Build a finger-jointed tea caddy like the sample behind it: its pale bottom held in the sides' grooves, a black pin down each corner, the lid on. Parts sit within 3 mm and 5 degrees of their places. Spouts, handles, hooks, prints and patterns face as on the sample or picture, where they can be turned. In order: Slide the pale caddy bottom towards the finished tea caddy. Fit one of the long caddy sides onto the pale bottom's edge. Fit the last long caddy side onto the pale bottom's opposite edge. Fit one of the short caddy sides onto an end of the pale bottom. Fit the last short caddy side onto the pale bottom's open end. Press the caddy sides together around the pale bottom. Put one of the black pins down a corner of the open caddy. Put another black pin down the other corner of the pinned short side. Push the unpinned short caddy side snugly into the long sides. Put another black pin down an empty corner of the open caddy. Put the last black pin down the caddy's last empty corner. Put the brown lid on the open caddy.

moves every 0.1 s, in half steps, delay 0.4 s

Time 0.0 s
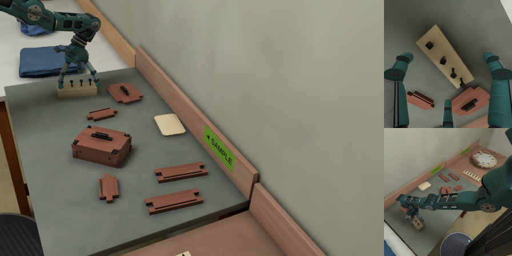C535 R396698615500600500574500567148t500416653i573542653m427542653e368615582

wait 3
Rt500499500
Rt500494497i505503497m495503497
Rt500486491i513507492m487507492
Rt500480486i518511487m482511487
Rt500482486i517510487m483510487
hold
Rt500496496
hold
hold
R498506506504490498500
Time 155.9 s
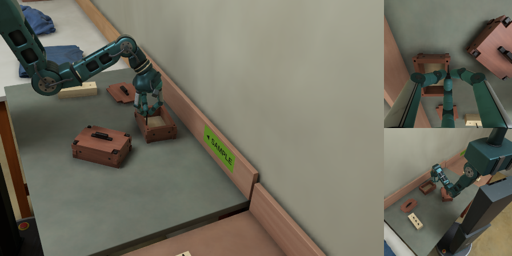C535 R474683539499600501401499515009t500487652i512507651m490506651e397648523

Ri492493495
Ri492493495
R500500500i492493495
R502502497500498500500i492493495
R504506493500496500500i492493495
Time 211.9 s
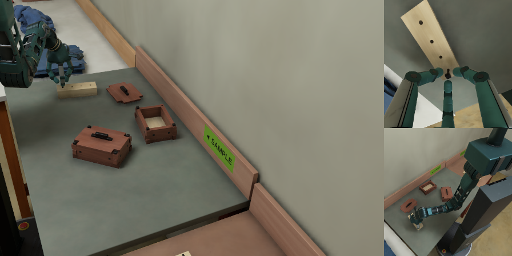C535 R379699612500600500438500421020t500482652i516509653m484509652e370651533

Rt500507496i490494494m510494494
Rt500510494i487492491m513492491
Ri488493493m512493493
hold
Rt500506497i493496496m508495496
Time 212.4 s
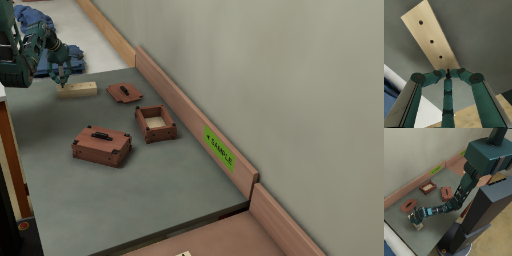C535 R379699612500600500438500421010t500486652i511507652m488507652e370651533

hold
hold
R500494500
R500486500
R500476500
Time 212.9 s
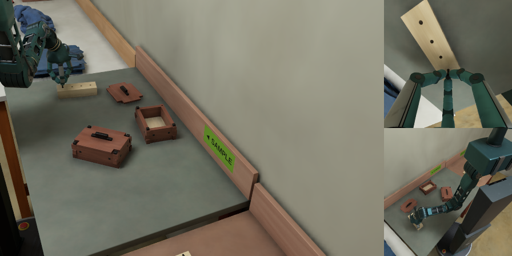C535 R379699612500600500438500421009t500487652i510506651m488507652e370651533

R500468500
R508464498500504500500
R520464494500510500500
R549466487499522502500
R576472478499534502500
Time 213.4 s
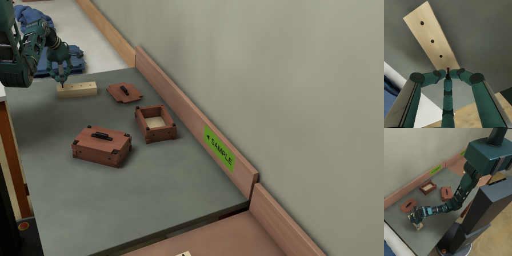C535 R379695612500600501438500421009t500487652i510506652m488507652e370651533

R602478471500544500500
R614484467498550499500m509494495
R623490465498552499500i494496496m508494495
R622494467498552499500t500507497i492495496m510493494
R623498465498554499500t500508496i491494495m511492493
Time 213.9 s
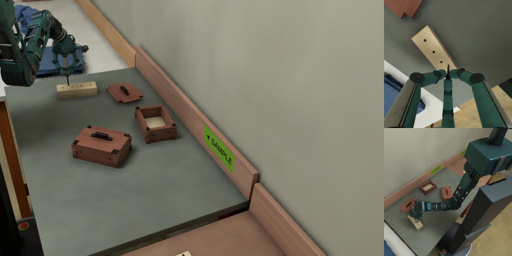C535 R391687609499600501425500434009t500487652i510506652m488507652e373651535

R620500466498554499500t500509496i489494494m512492493
R623500465499554497500m512492493
R622498467499554497500m512492493
R623496465498554499500t500509495i490494494m512492493
R621496464500554500500m512491493
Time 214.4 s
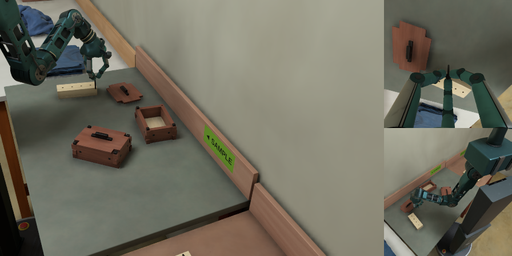C535 R422685599499600500403499476009t500487652i510506652m489507652e382649539

R623496465499554497500m512491492
R622494467499554497500m512491492
R616494468498550499500m512491493
R605496470500546500500m511491493
R582498477499536497500m511491493
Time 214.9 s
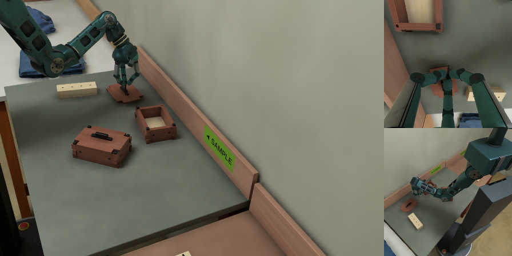C535 R454684590499600501403499525009t500487651i510506651m489507652e399642546

R553500484499524497500m511491493
R524500492498512499500m511491493
Rt500506497i495496497m507493495
Ri495496497m507493495
R498500499501500498500i495496497m507493495
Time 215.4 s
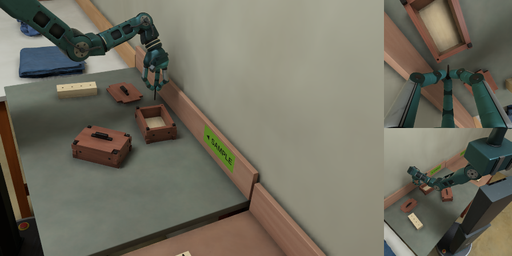C535 R481684583499600500421499561009t500487651i510506651m489507651e417629552

R500500500i494496497m508493495
Ri494496497m508493495
Ri494496497m508493495
Rm508493495
Ri494495496m508493495e502508501
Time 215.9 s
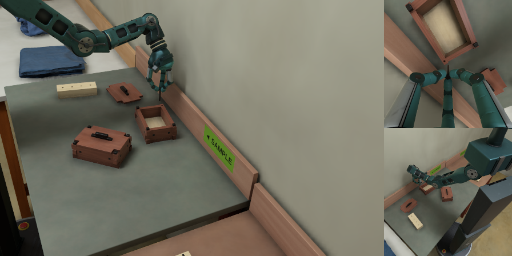C535 R482684582500600500423500564009t500487651i511506652m488507651e417629552

R500498500i493495496m508492495e502518501
Rt500507497i493495496m508492495e503524502
Rm508492495e503528502
Rm508492495e505530503
Rm508492495e505532503
